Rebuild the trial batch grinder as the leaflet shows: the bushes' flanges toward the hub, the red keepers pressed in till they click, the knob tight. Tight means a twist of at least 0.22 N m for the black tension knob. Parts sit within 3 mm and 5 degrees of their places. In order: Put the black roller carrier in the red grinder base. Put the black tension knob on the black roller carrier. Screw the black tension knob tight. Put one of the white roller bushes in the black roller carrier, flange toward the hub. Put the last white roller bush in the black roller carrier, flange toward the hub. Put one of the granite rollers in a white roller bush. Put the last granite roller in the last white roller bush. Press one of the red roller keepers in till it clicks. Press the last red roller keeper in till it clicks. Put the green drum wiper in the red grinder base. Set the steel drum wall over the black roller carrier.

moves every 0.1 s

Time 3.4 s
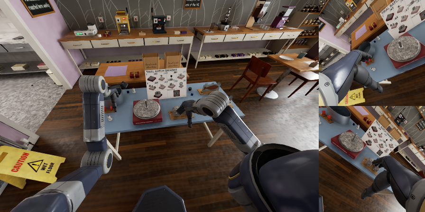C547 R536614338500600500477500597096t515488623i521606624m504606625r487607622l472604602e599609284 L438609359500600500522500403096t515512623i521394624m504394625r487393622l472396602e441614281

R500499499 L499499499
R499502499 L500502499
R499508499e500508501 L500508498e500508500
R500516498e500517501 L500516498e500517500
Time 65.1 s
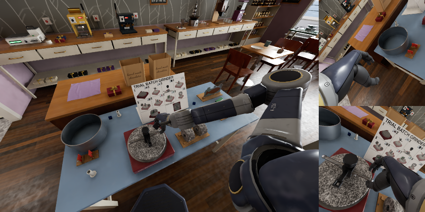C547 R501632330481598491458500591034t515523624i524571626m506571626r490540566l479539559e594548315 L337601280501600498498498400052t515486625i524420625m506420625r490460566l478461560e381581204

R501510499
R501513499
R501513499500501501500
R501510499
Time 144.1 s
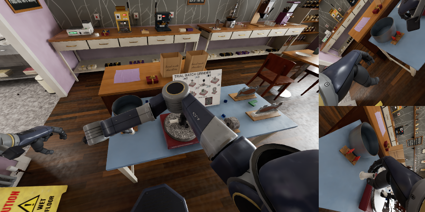C547 R462626328543590511477499597014t515532624i523561625m507561625r490543556l478541551e517563321 L389613298500600500487500401049t515485625i524421625m506421625r490460566l479461560e398614219

R508448501499500502500e514465506
R509448501499500503500e513450502
R510449501499500503500e515450499
R516452503498501506500e527462502
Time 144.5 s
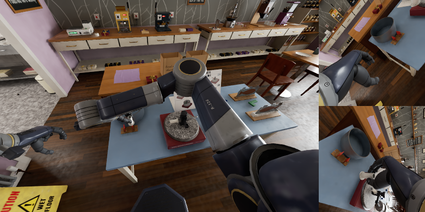C547 R465604329538592510477500597014t515532624i523561625m507561625r490543556l478541551e524545322 L389613298500600500488500401049t515485625i524421625m506421625r490460566l479461560e398614219

R526456506498501509500
R538466510497500512500
R547478512496500515500
R551488513496500517500e583504501
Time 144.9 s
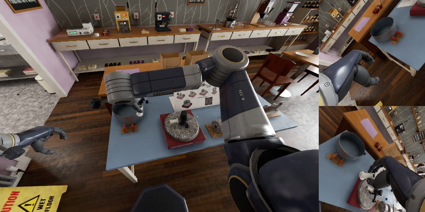C547 R481591333519598505477500597014t515532624i523561625m507561625r490543556l478541551e549538326 L389613298500600500487500401049t515485625i524421625m506421625r490460566l479461560e398614219

R553496513496500518500e587518493
R554499513496500518500
R554500513496500517500
R554500513495500517500
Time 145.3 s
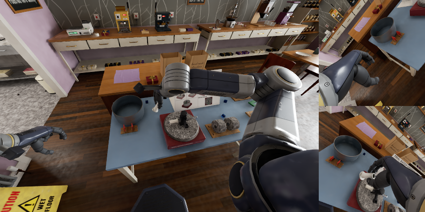C547 R503591339492600498476500597014t515532624i523561625m507561625r490543556l478541551e588549318 L389613298500600500488500401049t515485625i524421625m506421625r490460566l479461560e398614219

R554500514495501518500e571543448
R554500514496501518500e558545441
R554500513497500518500e542548439
R554501514496500518500e529547441
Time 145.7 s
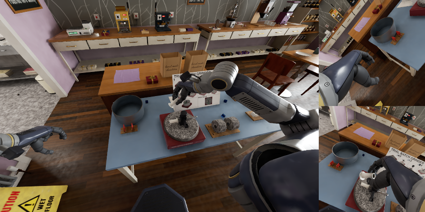C547 R525590346464593492477500597014t515532624i523561625m507561625r490543556l478541551e614569294 L389613298500600500488500401049t515485625i524421625m506421625r490460566l479461560e397614219

R553501514496500517500e517542448
R553502513496500517500e506538458
R552502513496500517500e500533468
R552502513496500517500e496526479
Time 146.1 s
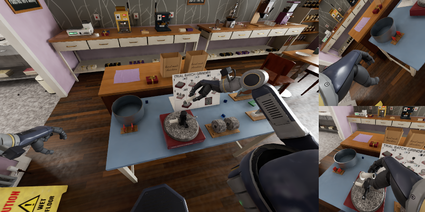C547 R547591352441579486477500597014t515532624i523561625m507561625r490543556l478541551e618586274 L389613298500600500488500401049t515485625i524421625m506421625r490460566l479461560e398614219

R552502513496500517500e495520487
R552505513496500517500e494516494
R550509513496500517500e493513500
R543521511497500516500e492514503
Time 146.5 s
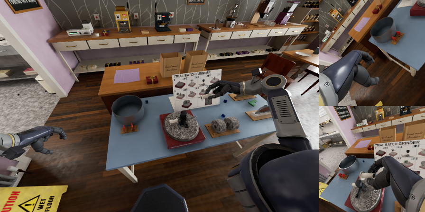C547 R569594358422560482478500597014t515532624i523561625m507561625r490543556l478541551e615594271 L389613298500600500488500401049t515485625i524421625m506421625r490460566l479461560e397614219

R534534508497500514500
R521544505497500510500
R510549502498500506500
R503551500499500505500e487517501
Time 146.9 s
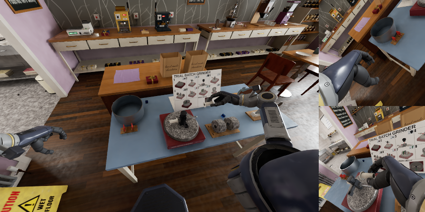C547 R577613361414547480477500597014t515532624i523561625m507561625r490543556l478541551e610602272 L389613298500600500488500401049t515485625i524421625m506421625r490460566l479461560e397614219

R500551499500500504500e488515502
R500550499499500503500e487513505
R500547499499500503500e488511508
R500535500500500502500e492507507
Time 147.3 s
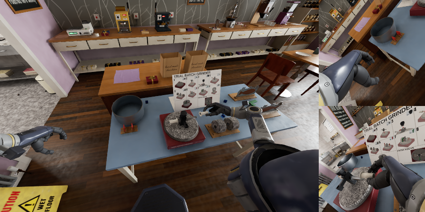C547 R577635361411541479477500597014t515532624i523561625m507561625r490543556l478541551e604609274 L389613298500600500488500401049t515485625i524421625m506421625r490460566l479461560e398614219

R500522500500500501500
R500510499
hold
hold
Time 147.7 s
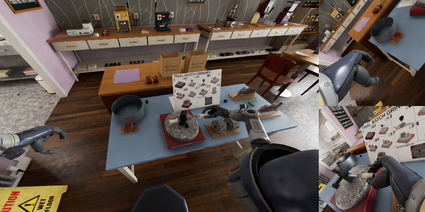C547 R577638361411541479477499597014t515532624i523561625m507561625r490543556l478541551e603610275 L389613298500600500488500401049t515485625i524421625m506421625r490460566l479461560e397614219

R498499498500501499500
R495500497
R492500496500501499500
R489499496500501498500
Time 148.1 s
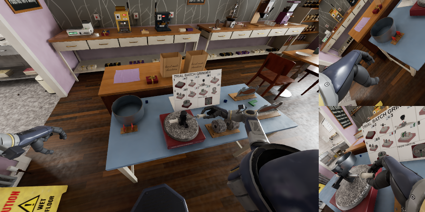C547 R574639360412542481478500598014t515532624i523561625m507561625r490543556l478541551e602611273 L389613298500600500488500401049t515485625i524421625m506421625r490460566l479461560e397614219

R485499495
R482499494
R476499494
R471500493e491510488
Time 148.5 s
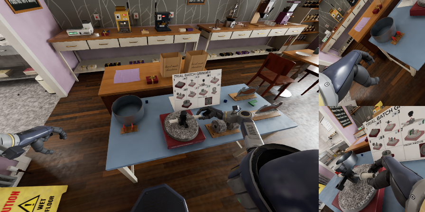C547 R565639358412543481479500598014t515532624i523561625m507561625r490543556l478541551e599615268 L389613298500600500488500401049t515485625i524421625m506421625r490460566l479461560e397614219

R472500493e492509489
R478499494e493507492
R486499496
R494500497
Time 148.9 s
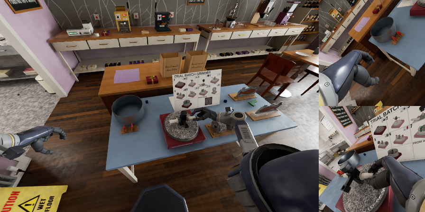C547 R557639356412543481479500598014t515532624i523561625m507561625r490543556l478541551e596618264 L389613298500600500488500401049t515485625i524421625m506421625r490460566l479461560e398614219

R498499498
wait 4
Rt501506498i500497499m499497499
Rt500502500i500499500m500499500
Rt500499500i500501500m500501500
Rt500498500i500502500m501502500
Rt500497500i500504500m500503500
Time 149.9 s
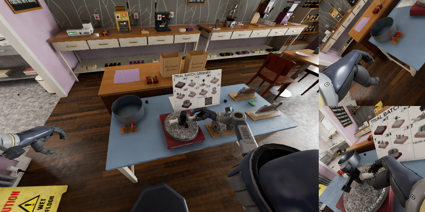C547 R557639356412543481479500598017t514531624i524563625m507562625r490543556l478541551e596619264 L389613298500600500488500401049t515485625i524421625m506421625r490460566l479461560e397614219

R500500499t500496500i500505500m500504500
Rt500492500i500508500m500509500r500499502l500499501
Rt501493500r500498506l501498505
Rr500498506l501499504
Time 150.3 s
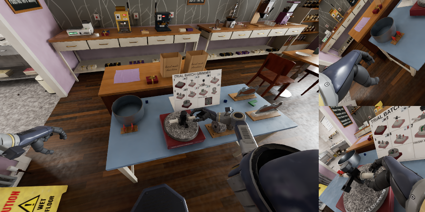C547 R557639356412543481479500598032t514524624i524570625m507571625r490541559l478540553e596619264 L389613298500600500488500401049t515485625i524421625m506421625r490460566l479461560e398614219

Rr500499503
Rt500499500r500500502l500500502
R503495500i500501500r500500502
R507490500t500498500i500502500m500501500l500500502
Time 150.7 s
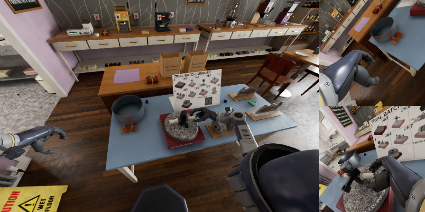C547 R557638356412543481479500598035t515522624i524572625m507572625r490540563l478540557e596618264 L389613298500600500488500401049t515485625i524421625m506421625r490460566l479461560e398614219

R514484501501500499500r500500502l500500502
R522479503501500497500t500497500i500503500m500503500r500500502
R528481502502500491500t500497500
R531488501503500486500t500496500i500504500m500504500l501500501e519481501
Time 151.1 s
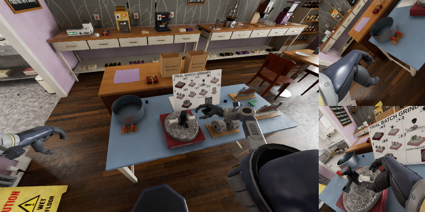C547 R566631357415549482479500598041t515519624i524575625m507575625r490540566l478540559e601614266 L389613298500600500488500401049t515485625i524421625m506421625r490460566l479461560e398614219

R530493500504500483500t500496500i500504500m499504500e518481499
R528496499504500482500t500496500m499504500e515484498
R527497499504500483500t500495500i500504500m500504500e513486498
R527498499504500483500m500503500
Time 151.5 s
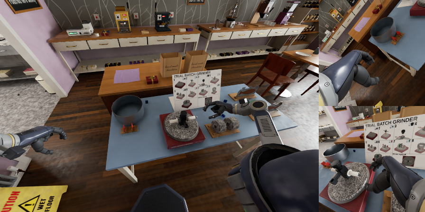C547 R579630358431571485479499598051t515514624i524579625m506580625r490540566l479540559e608606265 L389613298500600500488500401049t515485625i524421625m506421625r490460566l479461560e397614219

R527498498503500483500t500495500i500505500m500505500
R527498498503500482500
R527498499504500482500t500495500i500506500m500506500
R527498499504500483500i500503500m500503500
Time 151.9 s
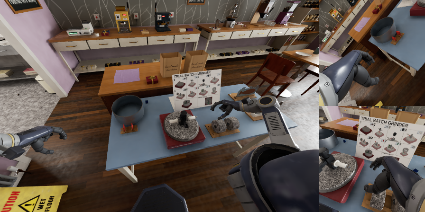C547 R592630358452587490479500598061t515509624i524585625m506585625r490540566l479540559e612601263 L389613298500600500488500401049t515485625i524421625m506421625r490460566l479461560e397614219

R526498499504500483500t500494500i500506500m500505500e509487495
R526498499504499482500t500497500i500503500m500503500
R527499499504500482500t500494500i500506500m500506500
R527499499504500483500t500497500i500503500m500503500
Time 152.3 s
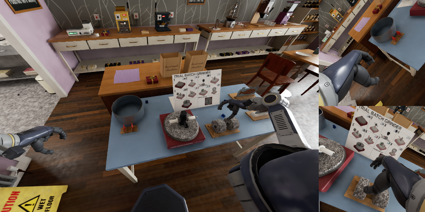C547 R605630358477597495478499598072t514503624i524591625m506590625r490540566l479540559e616597261 L389613298500600500488500401049t515485625i524421625m506421625r490460566l479461560e397614219

R527499498503500483500t501494500i500506500m500506500
R527499498503500482500i500503500m500503500
R526500499504500483500t500493500i500506500m500506500e504494492
R526500499504500483500t500497500i500503500m500504500
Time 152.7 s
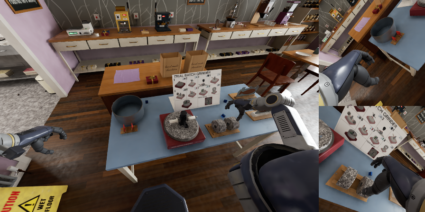C547 R618630358503600501478500598085t515496624i524597625m506596625r490540566l479540559e617594258 L389613298500600500488500401049t515485625i524421625m506421625r490460566l479461560e397614219

R524504499504500482500t500495500i500503501m500506500
R519509499504500482500i500504500
R511517498504500483500t500495499i500505499m500506500
R503521498503500485500i500504499
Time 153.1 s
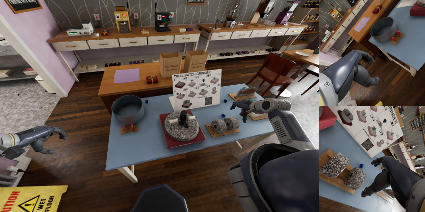C547 R628634358529595507478500598096t515491624i524603625m506603625r490540566l479540559e616596254 L389613298500600500488500401049t515485625i524421625m506421625r490460566l479461560e397614219

R499519498502500488500t500497499i500503499m500504500
R498513499502500492500
R499506499m500501500
Rt500499500
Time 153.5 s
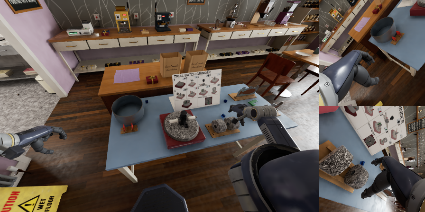C547 R628640358541591509478500598096t515488623i524603625m506607625r490540566l479540559e614600252 L389613298500600500488500401049t515485625i524421625m506421625r490460566l479461560e397614219

hold
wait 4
R499499499
Re502497500
hold
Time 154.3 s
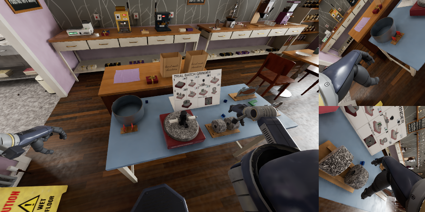C547 R628640358541591509478500598096t515488623i524603625m506607625r490540566l479540559e614600252 L389613298500600500488500401049t515485625i524421625m506421625r490460566l479461560e397614219

hold
R500503499
R500507499
R501514499
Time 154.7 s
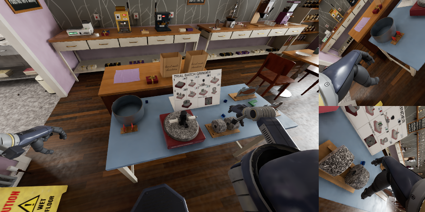C547 R628642358541591509478500598096t515488623i524603625m506607625r490540566l479540559e614600252 L389613298500600500488500401049t515485625i524421625m506421625r490460566l479461560e397614219

R501519499
R500521499
R500520499
R500519499
